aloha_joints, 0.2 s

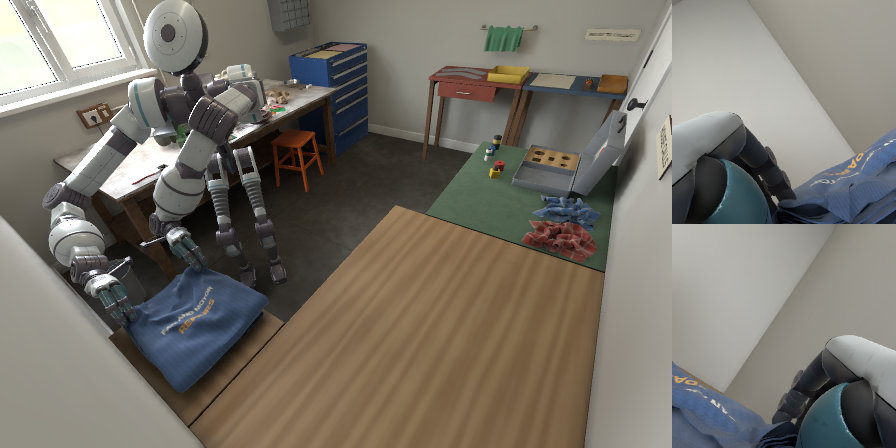R joints 69 52 -49 92 27 3 35, 893 -243 83, 68 40 -61, 52 31 79, 21, tips 21 38 154, 30 80 156, 6 78 154. L joints 132 -11 -138 98 46 -115 150, 738 -73 74, 65 43 -62, -52 -34 -78, 19, tips 21 -38 153, 30 -78 155, 6 -77 155. Torso joints 396. Base. Camera 1555 243 797, -76 15 -63, 25 96 -8
[2.297, -0.199, -2.410, 1.715, 0.799, -2.004, 2.622, 0.16, 0.021, -0.038, 0.153, 0.030, -0.078, 0.155, 0.006, -0.077, 0.155, 1.201, 0.916, -0.863, 1.602, 0.463, 0.048, 0.605, 0.17, 0.021, 0.038, 0.154, 0.030, 0.080, 0.156, 0.006, 0.078, 0.154, 0.396, 0.000, 0.000, 0.000]

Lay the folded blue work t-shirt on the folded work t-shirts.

[2.300, -0.197, -2.408, 1.715, 0.798, -2.003, 2.619, 0.32, 0.022, -0.029, 0.153, 0.030, -0.088, 0.155, 0.006, -0.087, 0.154, 1.204, 0.916, -0.864, 1.604, 0.464, 0.044, 0.606, 0.31, 0.021, 0.029, 0.153, 0.030, 0.086, 0.155, 0.006, 0.087, 0.155, 0.396, 0.000, 0.000, 0.000]
